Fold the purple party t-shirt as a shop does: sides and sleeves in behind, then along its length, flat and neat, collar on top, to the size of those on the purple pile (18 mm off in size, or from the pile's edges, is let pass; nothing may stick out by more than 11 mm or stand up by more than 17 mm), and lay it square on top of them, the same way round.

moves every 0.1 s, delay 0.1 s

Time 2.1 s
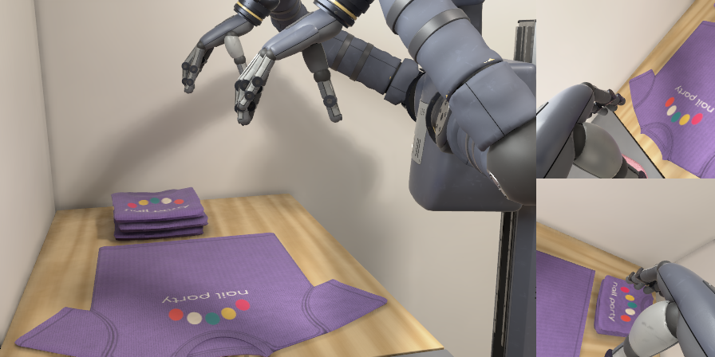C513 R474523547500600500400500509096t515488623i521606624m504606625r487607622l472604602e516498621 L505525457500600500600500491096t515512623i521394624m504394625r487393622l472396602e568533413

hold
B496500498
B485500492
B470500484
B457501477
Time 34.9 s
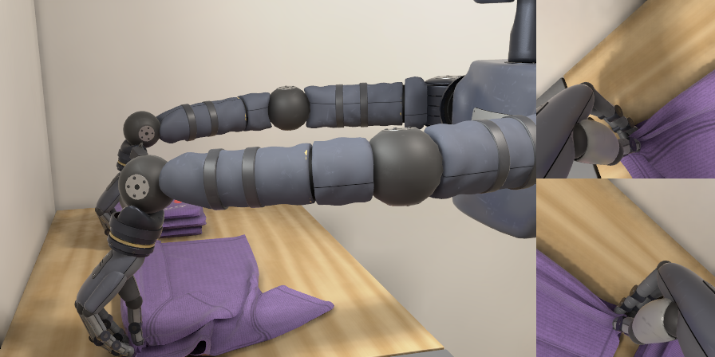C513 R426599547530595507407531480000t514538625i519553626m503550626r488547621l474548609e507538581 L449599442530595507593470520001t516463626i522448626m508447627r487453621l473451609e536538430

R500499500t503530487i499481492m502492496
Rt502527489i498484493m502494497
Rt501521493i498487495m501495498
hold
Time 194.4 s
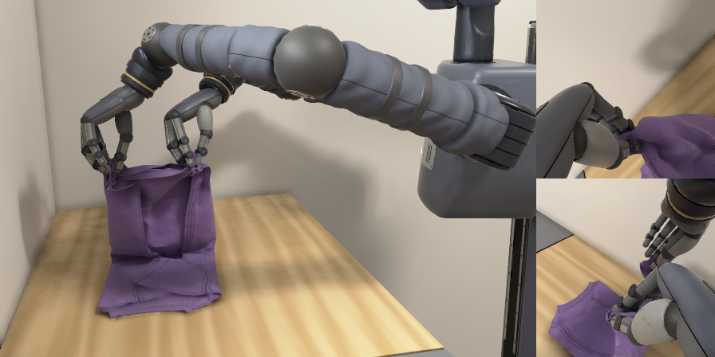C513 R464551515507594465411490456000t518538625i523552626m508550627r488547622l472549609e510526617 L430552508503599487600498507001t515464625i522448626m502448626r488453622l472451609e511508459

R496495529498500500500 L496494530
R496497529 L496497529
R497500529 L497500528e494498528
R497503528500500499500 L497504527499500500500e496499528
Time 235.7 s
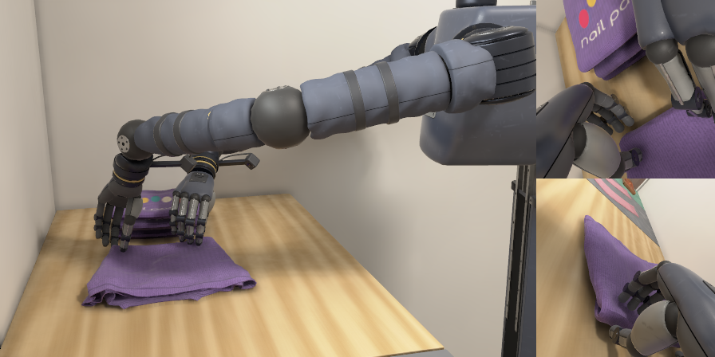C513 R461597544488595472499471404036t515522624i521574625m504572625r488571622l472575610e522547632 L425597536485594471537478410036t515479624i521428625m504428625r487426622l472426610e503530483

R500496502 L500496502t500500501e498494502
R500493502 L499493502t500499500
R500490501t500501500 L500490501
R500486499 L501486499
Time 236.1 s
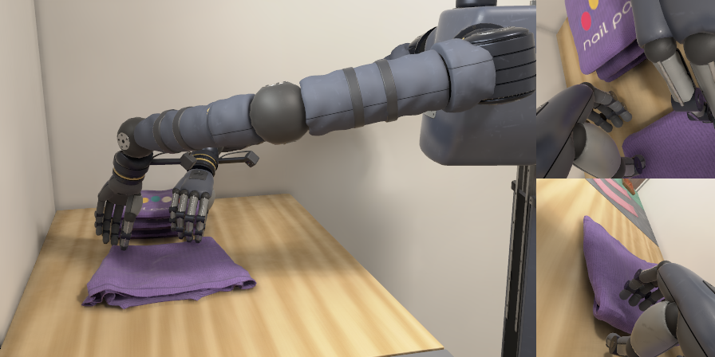C513 R461595544488595472499471404045t515517624i521577625m504576625r488576621l472579609e522546633 L425596537485594471537478410045t515483625i521424625m504424625r488423622l472421609e502528484

R500484497 L501484497
R500489498 L500489498
hold
hold
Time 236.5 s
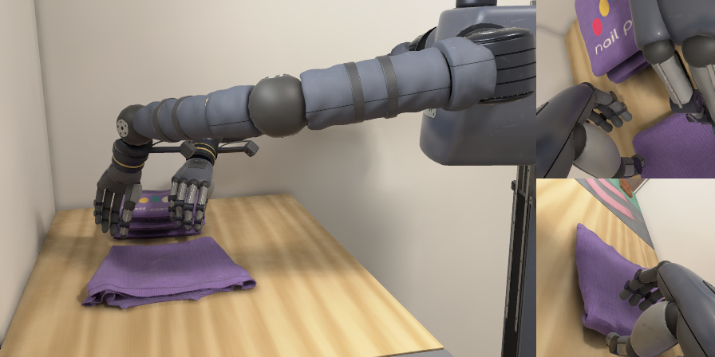C513 R461590544488595472499471404044t515517624i521577625m504576625r488576621l472579609e522544633 L425590536485594471537478410044t515483624i521424625m504424625r488423622l472421609e502525482

L500500500
R501499499
R503497495501500500500 L500497495501500500500
R505494491502500500500e495490498 L500493490502499500500
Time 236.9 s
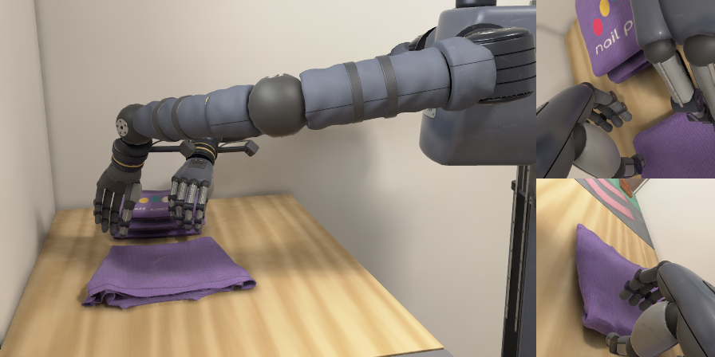C513 R461590544488595472499471404044t515517624i521577625m504576625r488576621l472579609e522544634 L425590536485594471537478410044t515483624i521424625m504424625r488423622l472421609e502525482

R508490485504500500500 L500489484504499500500
R510487480505499501500 L500487478505499500500
R513486475506499501500 L500486473506499500500
R514485473507500500500 L499485470507498500500
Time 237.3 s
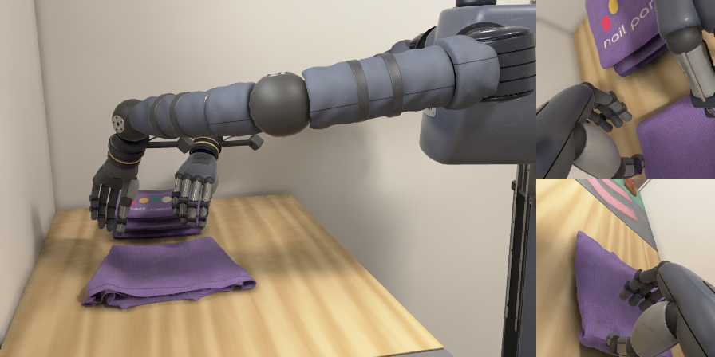C513 R464586538488596477500476403044t515517624i521576625m504576625r488576621l472579609e519539632 L425586530485596476538483409044t515483624i521424625m504424625r488423622l472421609e503524474

R515487472507500500500 L499488468508498500500
R515491472506499501500 L500492468508498500500
R515496473505499501500 L500496468506498500500
R515498473504500500500e491488480 L499498468504499500500e508500478
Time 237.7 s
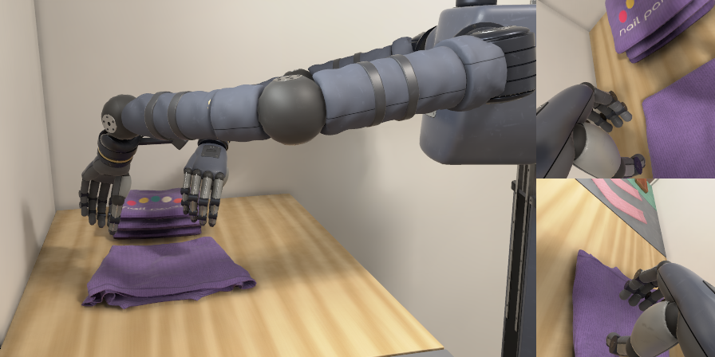C513 R470581527487598486500486401044t515517624i521576625m504576625r488576621l472579609e514531625 L425581517485598486540493409044t515483624i521424625m504424625r488423622l472421609e506525460

R515500473503500500500e492489480 L499500468503499500500
R514500474502500500500 L499500468503498499500
R515501474502500500500 L500501467503498499500
R515502474502500500500 L500502466502499500500
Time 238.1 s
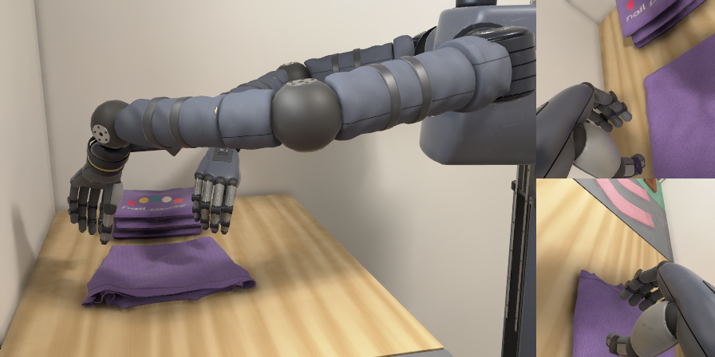C513 R477581515487599491501491400044t515517624i521576625m504576625r488576621l472579609e511527616 L425581503486599491542498409044t515483624i521424625m504424625r488423622l472421609e510525451

R515503474503500500500 L500503466502499500500
R514503474 L499504467503498499500
R513504477502500500500 L499504471
R511505482502500500500 L500505475502499500500
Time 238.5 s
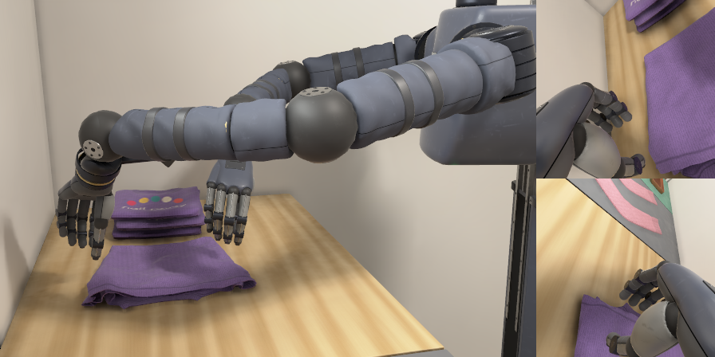C513 R483582504487599495500495400044t515517624i521576625m504576625r488576621l472579609e509526606 L425582489486599495544502410044t515483624i521424625m504424625r488423622l472421609e514527445

R508504487 L500504482
R505502491 L500502487
R503501496500500500500 L500501494
hold
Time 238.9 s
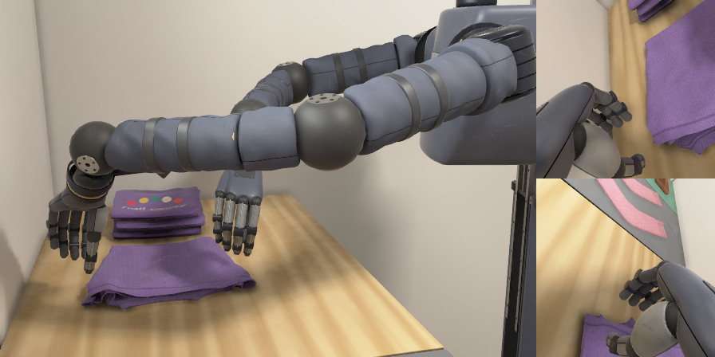C513 R487584498487599497500497400044t515517624i521576625m504576625r488576621l472579609e509527600 L425584480486599497545503411044t515483624i521424625m504424625r488423622l472421609e516529442

hold
hold
R500502500e499497498 L500503501501500499500
R500505500 L500506502
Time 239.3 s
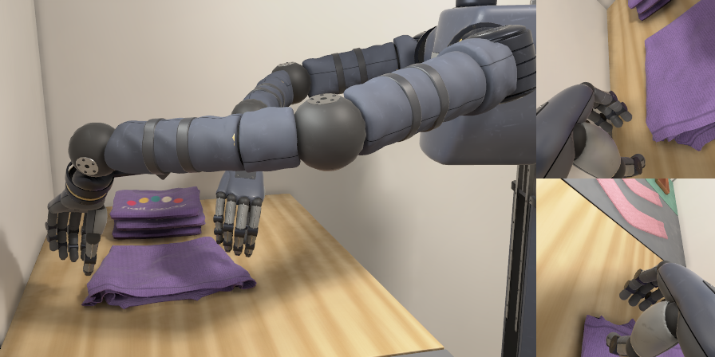C513 R487584498487599497500497400044t515517624i521576625m504576625r488576621l472579609e509527600 L425584480486599497545503411044t515483624i521424625m504424625r488423622l472421609e516529442

R499509500501499499500 L501509502500501499500e498500503
R499512500501499498500 L501511502
R499514499500499498500 L500514502500501499500
R499516500500499498500 L501517503500501498500
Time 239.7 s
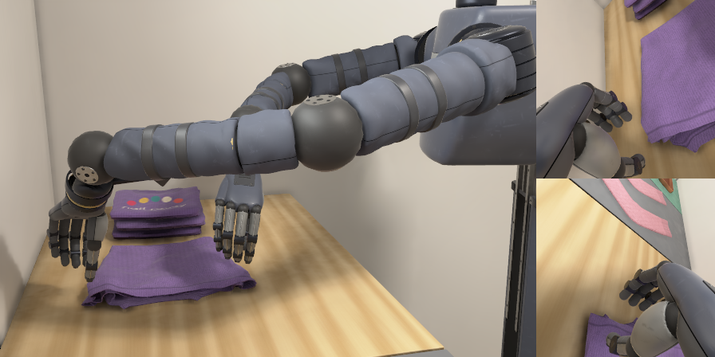C513 R487587498488599498501498400044t515517624i521576625m504576625r488576621l472579609e509528599 L425587480488599497544503410044t515483624i521424625m504424625r488423622l472421609e515530444

R499517500501499498500 L501517503500502498500
R499517500501499498500e504516495 L501516503500502498500
R499515500500499498500e505518496 L501515503
R499512500500499499500e505516498 L500512502501501499500
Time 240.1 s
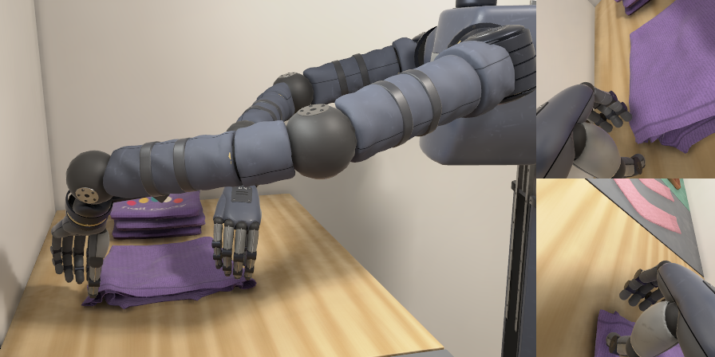C513 R486595498491600498503499400044t515517624i521576625m504576625r488576621l472579609e510533597 L425595482491600498542502409044t515483624i521424625m504424625r488423622l472421609e514533448

R499508500 L500508502
R500506500500500499500 L500506501
R500503500500500499500 L500503500
hold
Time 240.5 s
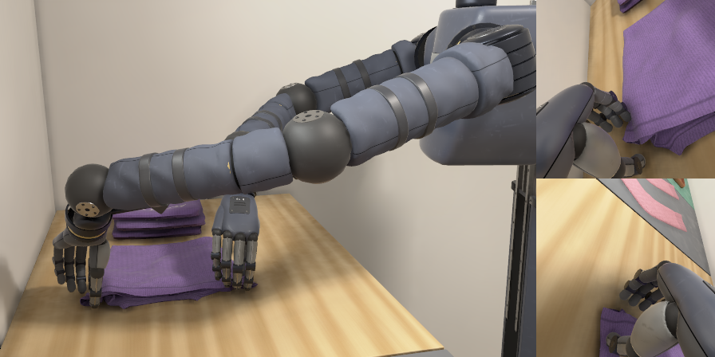C513 R486599498493600498504499400044t515517624i521576625m504576625r488576621l472579609e512538596 L425599482492600499541502409044t515483624i521424625m504424625r488423622l472421609e513535451

hold
hold
L500500500
R500502500 L500502500
R500503500 L500503500
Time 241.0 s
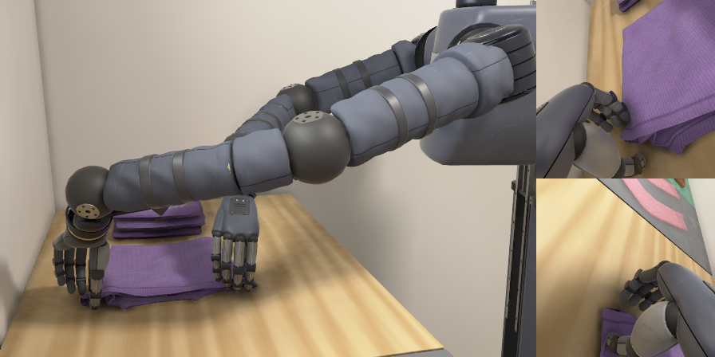C513 R486599497493600498504499400044t515517624i521576625m504576625r488576621l472579609e512538596 L425599482491600499541502409044t515483624i521424625m504424625r488423622l472421609e513535451

R500504500 L501503500
R500503500 L500503500
R500503500 L500503500
R500503500
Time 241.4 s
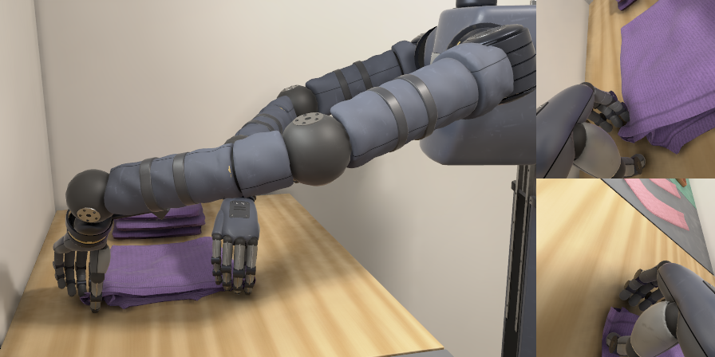C513 R486600497493600498504499400044t515517624i521576625m504576625r488576621l472579609e512539596 L425601482491600499541503409044t515483624i521424625m504424625r488423622l472421609e513536452

R500503501
Rt500501501 L500503500
L500503500499500499500
R500504500t501500501
hold
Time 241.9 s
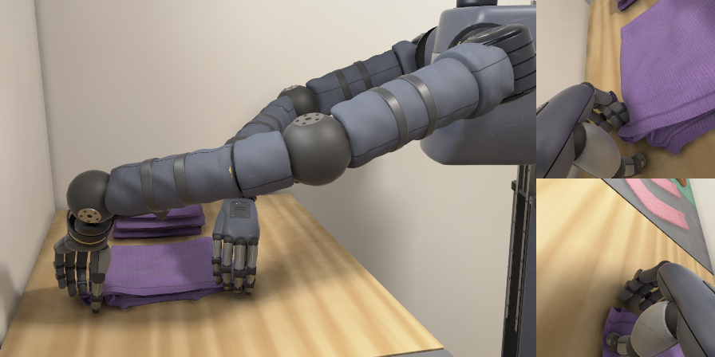C513 R486601497493600499504499400044t514517625i521576625m504576625r488576621l472579609e512539596 L426601483491600499541502409044t515483624i521424625m504424625r488423622l472421609e513536452

L500503499i500499500
R499504501
Rt502501500
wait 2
Rt501506500i500496500m500495500r500495500l500496500 Lt500495500i500504500m500505500r500505500l500506500
hold
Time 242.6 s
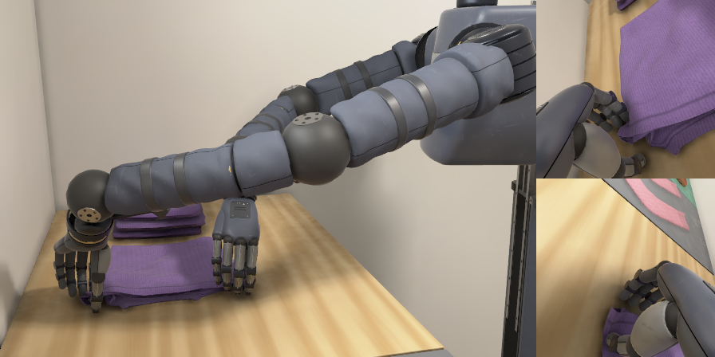C513 R486601497493600499504499400044t515517625i521576625m504576625r488576621l472579609e512539595 L426601483492600499541502409044t515483624i521424625m504424625r488423622l472421609e513536452

Ri500496500m500495500r500496500l500496500 Li500504500m500505500r500505500l500506500
R500503500t500506499i500496500m500495500r500496500l500495500 Lt500496500i500504500m500505500r500505500l500506500
Rt500506499i500496500m500495500r500496500 Li500504500m500505500r500505500l500505500
Rt501506500i500496500m500495500r500496500l500495500 Lt500496500m500505500r500505500l500505500
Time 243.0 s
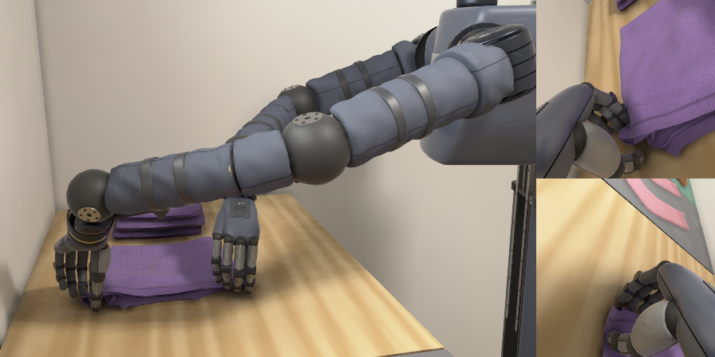C513 R486600498493600499504499400035t514520625i521571625m504570625r488571621l472573609e512539595 L426601483492600499541502409034t515477624i521427625m504430625r488430622l472429609e512536452

Ri500496500m500495500r500496500l500495500 Lt500496500i501504500m500505500r500505500l500505500
R500504500t501505500i500496500m500495500r500496500l500495500 Lt500496500i501504500m500505500r500505500l500505500
Rt501506500i500496500m500495500r500496500l500495500 Lt500496500i500504500m500505500r500505500l500505500
Rt501504500i500496500m500495500r500496500l500494500 Lt500496500i500505500m500505500r500505500l500505500
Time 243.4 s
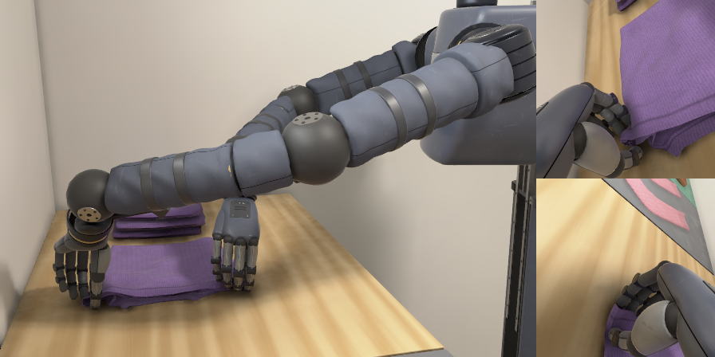C513 R486601498493600499504499400026t514523625i521566625m504563625r488565621l472567609e512539596 L426601483492600499541502409024t515473624i521430625m504437625r488436622l472435609e512536452

Rt501501500i500496500m500495500r500496500l500494500 L500504498t500496500m500505500r500505500l500505500
R499503500i500496500m500495500r500496500l500494500 Lt499496500i500505500m500505500r500505500l500505500
Ri500496500m500495500r500496500l500494500 Lt499495500i500505500m500505500r500506500l501505500
R499504500i500495500m500495500r500496500l500494500 Lt500495500i500506500m500505500r500506500l501505500
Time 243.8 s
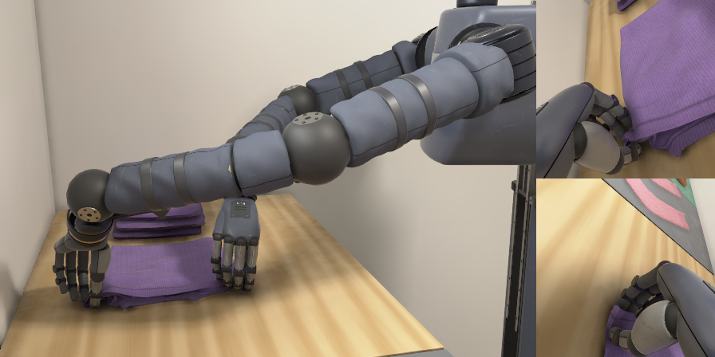C513 R486600498493600499504499400020t514525625i521561625m504557625r488560621l472559609e512539596 L426601483492600499541502409015t515468624i521433626m504443625r488443622l472442609e513536452

Ri500495500m500495500r500496500l501494500 L500505498t500495500i500506500m500505500r500506500l500505500
Ri500495500m500495500r500496500l501494500 Lt500495500i500506500m500505500r500506500l500505500
Ri500495500m500494500r500495500l500495500 Lt500495500i500507500m500505500l500504500
Ri500495500r500495500 L500504497t500494500i500502500m500505500
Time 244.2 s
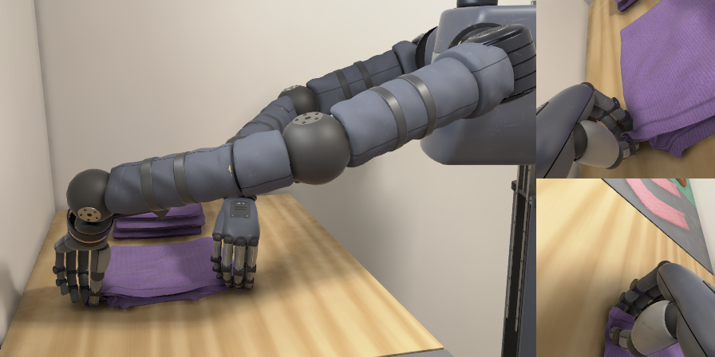C513 R486600498493600499504499400014t514525625i521555626m504551626r488555621l472552610e512539595 L426601483492600499541503409004t515462625i521438626m504449626r488450622l472448609e512536452

Ri500494499r500495500 Lt500493500i500501499
Ri500494498r500495500 Lt500492499
Rt502517497i499494498m500496498 Lt500491497i500507498m500504497
Rt503529491i499490495m501493496 Lt502481491i499513496m500508495
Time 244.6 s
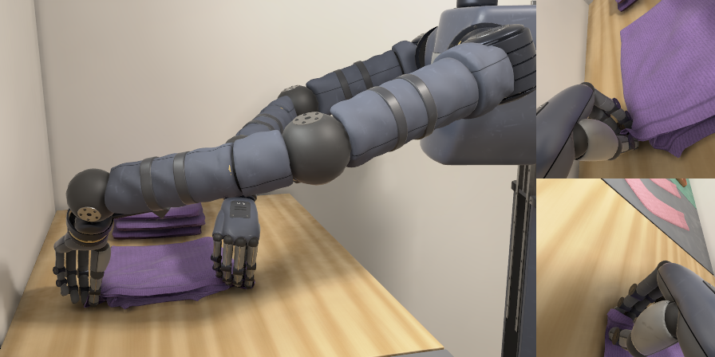C513 R486601498493600499504499400009t514524625i521549625m504547626r487549622l472549610e512539595 L426601483492600499541502409000t515459626i521439626m504450627r488453622l472451609e512536452

Rt505536486i498486493m501491495 Lt503470485i499519494m501511494
Ri498486493m501492495 L500504498t504467483i499519493m502511494
Rt504530487 Lt504469483
R500504500
